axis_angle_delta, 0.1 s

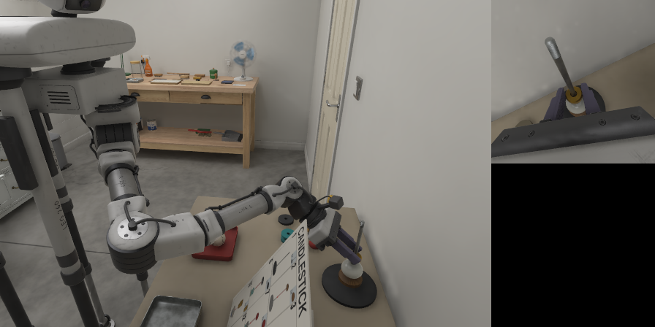R 886 -121 110, 79 -23 -57, -28 -96 1, 31. Base. Camera 695 -685 617, -13 89 -44, 99 14 0

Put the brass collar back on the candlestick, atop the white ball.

position: 0.0 0.0 -1.6; gripper: 4.8
base: 0.0 0.0 0.0
